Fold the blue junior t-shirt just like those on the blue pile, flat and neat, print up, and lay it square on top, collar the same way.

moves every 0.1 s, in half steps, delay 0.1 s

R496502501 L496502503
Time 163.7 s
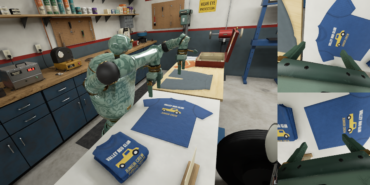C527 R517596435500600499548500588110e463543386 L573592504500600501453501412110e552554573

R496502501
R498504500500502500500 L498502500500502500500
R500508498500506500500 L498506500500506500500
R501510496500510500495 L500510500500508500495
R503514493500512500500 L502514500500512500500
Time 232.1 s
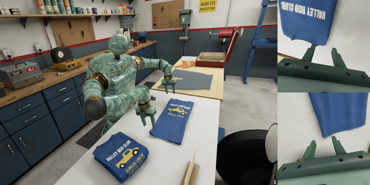C527 R505642417514599493587484453050e448572369 L557642516513599492413515547050e544596594

hold
hold
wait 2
R498502502500502500500 L498502500
R499502506500504500500 L499502496500504500500
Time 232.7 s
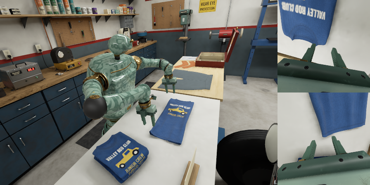C527 R505641417512599493587486453050e449571370 L557641516512599494413514547050e545596593

R502502510500506500500 L500502492500508500500
R502502512502508500500 L501502487500510500500
R506502517502512500500 L501500484502512500500
R508502521502516500500 L501500477502516500500
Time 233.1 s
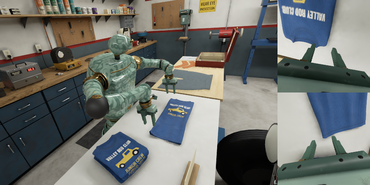C527 R506641419512599493585486449050e451571370 L557642514511599493415513551050e546597591

R511504524502520500500 L505502473502520502500
R512504526502522500500 L504502469500522502500
R514502530502524500500 L505502464500524500500
R515502534504528499500 L506502460502526500500
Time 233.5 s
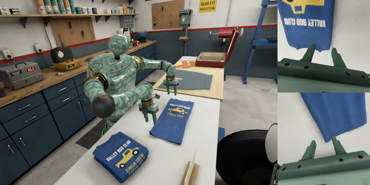C527 R509641423511599493577487437050e457573373 L558642508509599493423511563050e549599585

R517504535504530499500 L508502458502530502500
R518504539504532499500 L507502456502532502500e515528436
R519504541502532500500 L506502452502534502500
R521504541502534500500 L508502449502534502500
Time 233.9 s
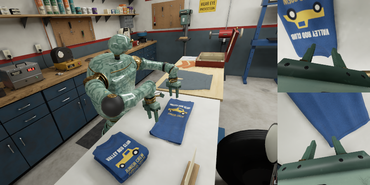C527 R513642431509599493560489421050e465575377 L561642498506600493439509579050e552602575

R521504543504536499500 L509502447502536502500
R521504545506536499500 L509502447502536502500
R521504545504536499500 L508504447502536502500
R521504545504538499500 L508502447500538500500
